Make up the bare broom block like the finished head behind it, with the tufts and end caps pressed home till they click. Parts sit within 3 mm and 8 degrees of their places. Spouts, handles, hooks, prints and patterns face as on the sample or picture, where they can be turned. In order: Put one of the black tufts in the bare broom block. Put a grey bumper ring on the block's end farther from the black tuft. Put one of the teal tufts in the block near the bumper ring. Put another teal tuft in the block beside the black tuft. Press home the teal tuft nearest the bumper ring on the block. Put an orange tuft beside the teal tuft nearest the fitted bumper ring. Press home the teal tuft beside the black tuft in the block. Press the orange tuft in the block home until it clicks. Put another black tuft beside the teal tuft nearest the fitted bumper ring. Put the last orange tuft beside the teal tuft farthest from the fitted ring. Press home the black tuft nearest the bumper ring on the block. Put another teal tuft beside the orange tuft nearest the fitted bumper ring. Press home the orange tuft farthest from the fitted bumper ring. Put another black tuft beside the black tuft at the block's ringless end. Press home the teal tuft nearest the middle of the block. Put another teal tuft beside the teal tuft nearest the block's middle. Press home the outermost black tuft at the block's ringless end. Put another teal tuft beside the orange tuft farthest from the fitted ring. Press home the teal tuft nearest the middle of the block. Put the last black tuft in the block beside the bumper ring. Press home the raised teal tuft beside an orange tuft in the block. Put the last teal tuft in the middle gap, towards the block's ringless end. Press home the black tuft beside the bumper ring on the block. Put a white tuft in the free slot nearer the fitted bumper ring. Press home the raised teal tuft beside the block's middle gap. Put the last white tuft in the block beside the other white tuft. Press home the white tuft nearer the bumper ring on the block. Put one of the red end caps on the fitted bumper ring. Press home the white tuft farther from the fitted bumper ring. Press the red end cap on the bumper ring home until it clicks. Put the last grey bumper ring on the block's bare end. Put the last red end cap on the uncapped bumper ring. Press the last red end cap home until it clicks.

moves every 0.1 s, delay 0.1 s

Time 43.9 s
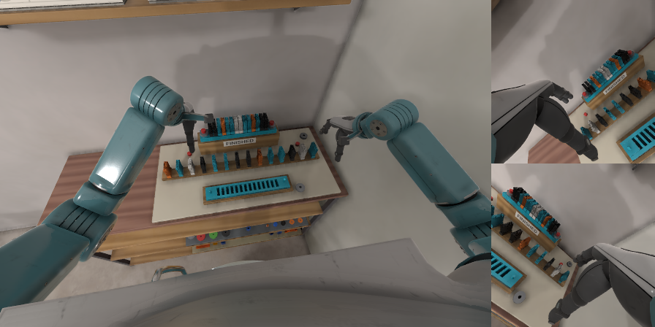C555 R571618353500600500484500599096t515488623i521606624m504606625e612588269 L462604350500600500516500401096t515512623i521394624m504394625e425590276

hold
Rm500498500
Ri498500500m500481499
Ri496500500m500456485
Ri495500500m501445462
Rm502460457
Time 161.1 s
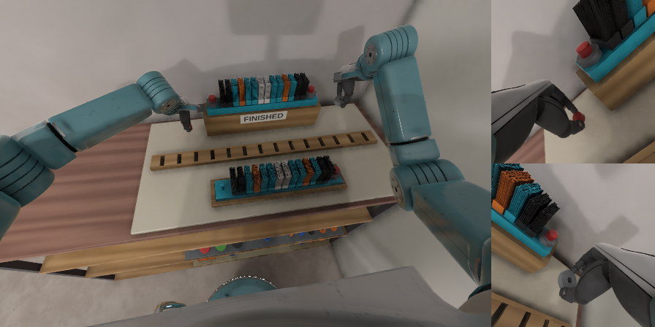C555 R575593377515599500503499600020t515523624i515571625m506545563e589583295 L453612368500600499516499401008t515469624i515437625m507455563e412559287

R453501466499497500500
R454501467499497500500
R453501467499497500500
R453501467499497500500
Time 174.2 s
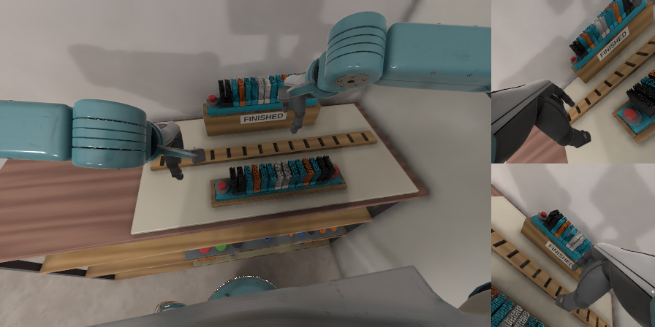C555 R529579341500600500484500599039t515509624i515584625m506543574e606532303 L465588314500600500516500401040t515491624i515416625m506457574e396534280

hold
hold
hold
hold
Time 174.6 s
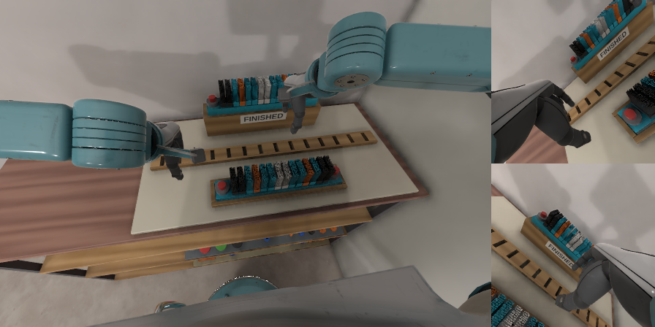C555 R529579341500600500484500599039t515509624i515584625m506543574e606532303 L465588314500600500516500401040t515491624i515416625m506457574e396534280

hold
hold
hold
hold
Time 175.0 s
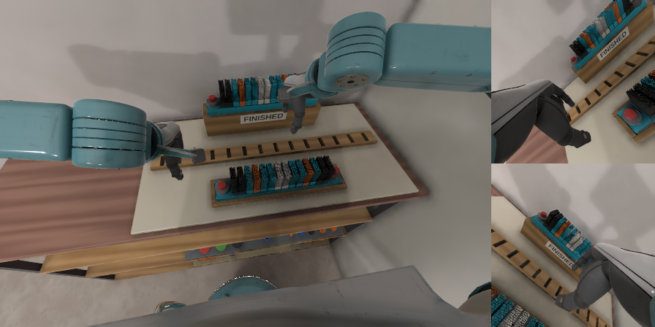C555 R529579341500600500484500599039t515509624i515584625m506543574e606532303 L465588314500600500516500401040t515491624i515416625m506457574e396534280

done
